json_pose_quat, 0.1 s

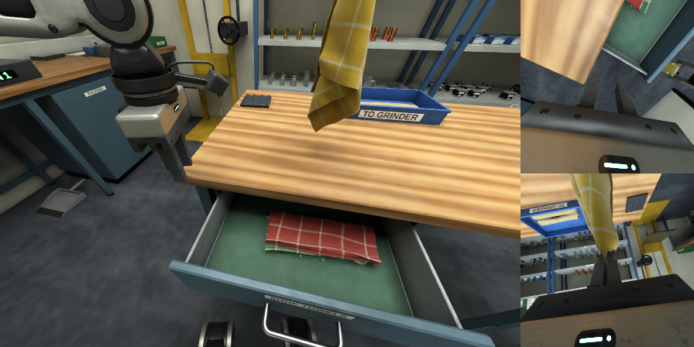R 506 -168 1233, 70 -8 -71, 12 99 0, 3. L 365 124 912, 0 0 -100, -100 -2 0, 31. Base. Head -3 43. Camera 123 -4 1116, 73 -4 -68, -5 -100 0
{"right": {"position": [0.506, -0.168, 1.233], "rotation": [0.380, 0.056, 0.923, -0.023], "gripper": 0.003}, "left": {"position": [0.365, 0.124, 0.912], "rotation": [0.001, 0.713, -0.701, 0.001], "gripper": 0.031}, "base": [0.000, 0.000, 0.000], "head": [-0.050, 0.751]}

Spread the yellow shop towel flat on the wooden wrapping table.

{"right": {"gripper": 0.000}, "left": {"rotation": [0.001, 0.713, -0.701, 0.002]}, "head": [-0.047, 0.751]}
